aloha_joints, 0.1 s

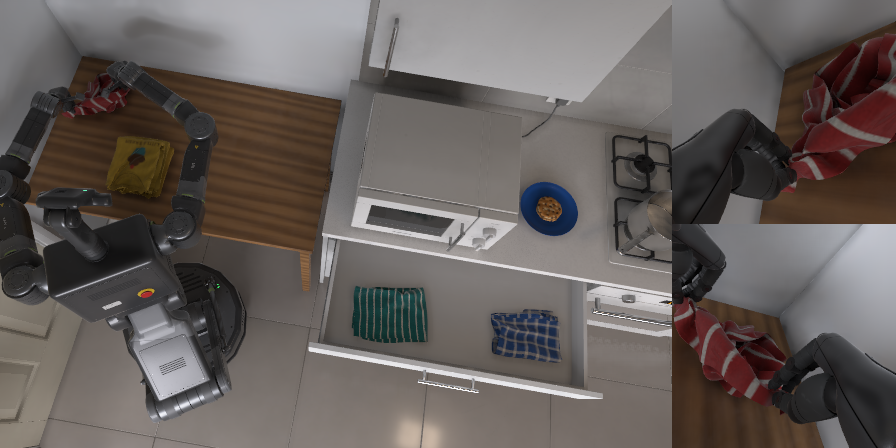R joints 102 31 -88 64 81 -48 13, 734 -166 908, 14 7 -99, 91 38 16, 0, tips 13 38 124, 25 49 125, 5 55 125, -10 43 56, -22 42 51. L joints 96 5 -82 44 58 -61 40, 748 36 852, 3 0 -100, -100 7 -4, 0, tips 14 -37 124, 21 -52 126, 3 -51 125, -13 -47 122, -28 -49 109. Torso joints 182. Base. Camera -524 -402 2441, 29 -17 -94, -39 -92 5
[1.674, 0.085, -1.433, 0.762, 1.011, -1.064, 0.705, 0.00, 0.014, -0.037, 0.124, 0.021, -0.052, 0.126, 0.003, -0.051, 0.125, -0.013, -0.047, 0.122, -0.028, -0.049, 0.109, 1.781, 0.549, -1.539, 1.113, 1.420, -0.842, 0.226, 0.00, 0.013, 0.038, 0.124, 0.025, 0.049, 0.125, 0.005, 0.055, 0.125, -0.010, 0.043, 0.056, -0.022, 0.042, 0.051, 0.182, 0.000, 0.000, 0.000]

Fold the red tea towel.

[1.711, 0.097, -1.411, 0.795, 1.017, -1.103, 0.698, 0.00, 0.020, -0.076, 0.104, 0.019, -0.030, 0.115, 0.005, -0.041, 0.119, -0.013, -0.047, 0.122, -0.028, -0.049, 0.109, 1.804, 0.559, -1.539, 1.125, 1.406, -0.868, 0.259, 0.00, 0.020, 0.076, 0.104, 0.018, 0.032, 0.116, 0.005, 0.036, 0.115, -0.010, 0.043, 0.056, -0.021, 0.041, 0.052, 0.181, 0.000, 0.000, 0.000]
